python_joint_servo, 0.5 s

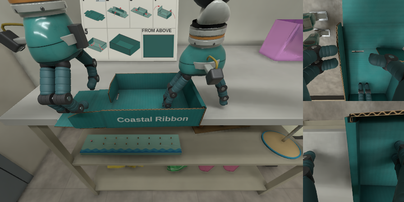R joints 94 44 -97 99 86 -70 -16, 441 -111 823, 1 -9 -100, -2 100 -9, 126, tips 0 -75 146, 12 75 147, -12 74 146. L joints 75 56 -69 115 -101 83 72, 401 135 871, 1 -6 -100, 100 -4 2, 45, tips 0 32 129, 12 -31 130, -12 -31 130. Torso joints 475. Base. Head 0 40. Camera 191 0 1037, 77 0 -64, 0 -100 0
right.servo_j([1.634, 0.760, -1.685, 1.722, 1.494, -1.222, -0.274])
right.gripper.move(0.126)
right.move_thumb(0.000, -0.075, 0.146)
right.move_index(0.012, 0.075, 0.147)
right.move_middle(-0.012, 0.074, 0.146)
left.servo_j([1.309, 0.973, -1.201, 2.012, -1.761, 1.442, 1.265])
left.gripper.move(0.045)
left.move_thumb(0.000, 0.032, 0.129)
left.move_index(0.012, -0.031, 0.130)
left.move_middle(-0.012, -0.031, 0.130)
torso.move(0.475)
base.move(0.000, 0.000, 0.000)
head.move(0.000, 0.696)

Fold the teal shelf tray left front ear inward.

right.servo_j([1.658, 0.707, -1.739, 1.690, 1.487, -1.247, -0.236])
right.gripper.move(0.118)
right.move_thumb(0.000, -0.075, 0.145)
right.move_index(0.012, 0.065, 0.150)
right.move_middle(-0.012, 0.066, 0.149)
left.servo_j([1.234, 1.026, -1.260, 2.087, -1.845, 1.366, 1.024])
left.gripper.move(0.046)
left.move_thumb(0.000, 0.032, 0.130)
left.move_index(0.012, -0.032, 0.131)
torso.move(0.473)
